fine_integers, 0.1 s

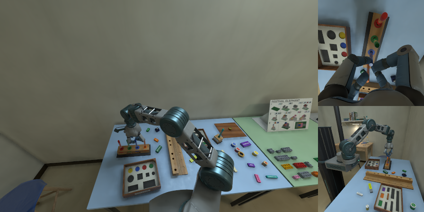R 489 292 913, 0 0 -100, 85 -53 0, 9, tips 0 -14 158, 21 0 124, 0 14 158, -21 0 125. Base. Camera 26 157 1567, 79 -6 -61, -8 -100 0
48934,29220,91288,-27485,-15147,-24,865,0,-1391,15771,2089,0,12424,0,1373,15777,-2062,0,12454,0,0,0

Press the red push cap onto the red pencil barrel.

49019,28956,91274,-27483,-15146,-24,0,0,-1010,15587,2123,0,12462,0,737,15458,-2120,0,12489,3,0,1
